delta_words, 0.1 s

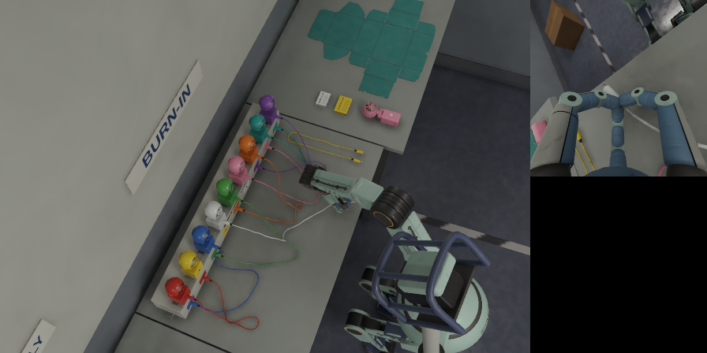R 242 1834 875, 60 80 0, -80 60 0, 1, tips 0 -7 130, 9 3 133, -9 3 133. Base. Camera 1868, -4 88 47, 100 4 0

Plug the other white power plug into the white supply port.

R up 8 tipaway 0 close 1t500504498i490496493m510496493
